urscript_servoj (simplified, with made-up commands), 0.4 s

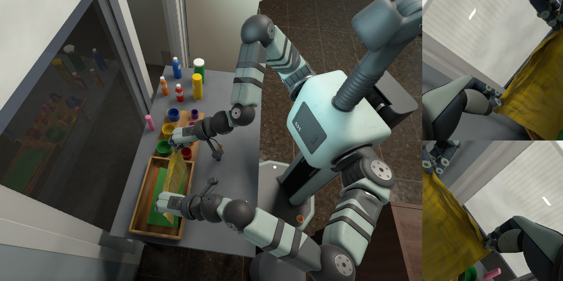R joints 141 2 49 107 64 13 23, 566 -82 265, 33 -9 -94, 90 -25 35, 0, tips 10 34 105, 18 40 105, 3 42 106, -11 39 103. L joints 102 38 90 89 45 12 -69, 643 89 261, 30 -18 -94, -82 46 -35, 0, tips 16 -35 104, 23 -43 106, 4 -39 104, -10 -38 102. Torso joints 727. Base. Camera 576 306 971, -16 -47 -87, -95 30 1
right: servoj([2.4599, 0.0344, 0.8507, 1.8646, 1.1211, 0.2348, 0.4052])
right: rq_move(255)
right: set_thumb([0.010, 0.034, 0.105])
right: set_index([0.018, 0.040, 0.105])
right: set_middle([0.003, 0.042, 0.106])
right: set_ring([-0.011, 0.039, 0.103])
left: servoj([1.7888, 0.6592, 1.5770, 1.5621, 0.7826, 0.2124, -1.2106])
left: rq_move(255)
left: set_thumb([0.016, -0.035, 0.104])
left: set_index([0.023, -0.043, 0.106])
left: set_middle([0.004, -0.039, 0.104])
left: set_ring([-0.010, -0.038, 0.102])
set_torso([0.727])
set_base([0.000, 0.000, 0.0000])

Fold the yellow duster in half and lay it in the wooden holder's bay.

right: servoj([2.4507, 0.0376, 0.8409, 1.8530, 1.1110, 0.2420, 0.3926])
right: set_thumb([0.015, 0.058, 0.095])
right: set_index([0.016, 0.029, 0.100])
right: set_middle([0.004, 0.034, 0.102])
left: servoj([1.7852, 0.6453, 1.5723, 1.5394, 0.7728, 0.2091, -1.2194])
left: set_thumb([0.015, -0.053, 0.096])
left: set_index([0.017, -0.030, 0.100])
left: set_middle([0.004, -0.034, 0.102])
left: set_ring([-0.010, -0.039, 0.102])
